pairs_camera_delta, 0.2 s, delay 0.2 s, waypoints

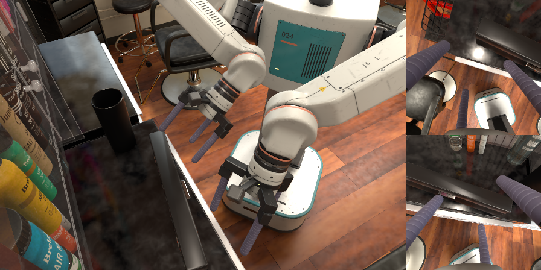R -49 18 723, -63 74 25, -77 -55 -32, 116. L 79 184 580, -28 85 44, -83 -45 34, 116. Camera 707, -2 -65 -76

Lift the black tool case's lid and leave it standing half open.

R: position x=+24 y=+42 z=-10 rotation rx=-5.9 ry=-14.8 rz=+3.9 | L: position x=-24 y=+35 z=+17 rotation rx=-7.1 ry=-2.8 rz=+5.1
